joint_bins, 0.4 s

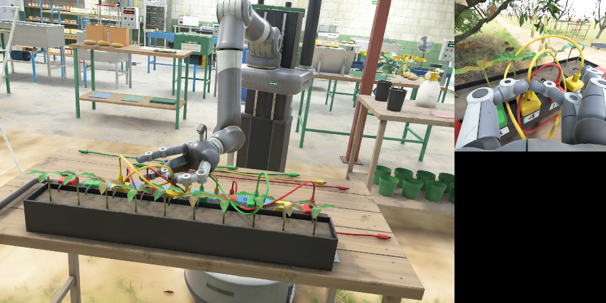R joints -1 69 10 99 40 -81 101, 819 42 138, 97 -15 -21, -16 -99 0, 0, tips 0 -16 159, 30 103 172, 0 8 161, -30 103 172. Torso joints 876. Base. Camera 1640 534 572, -87 -36 -34, -41 91 9

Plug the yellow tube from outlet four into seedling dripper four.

128 128 129 131 129 125 129 0 128 128 128 128 133 125 128 129 129 128 134 125 128 128 128 128
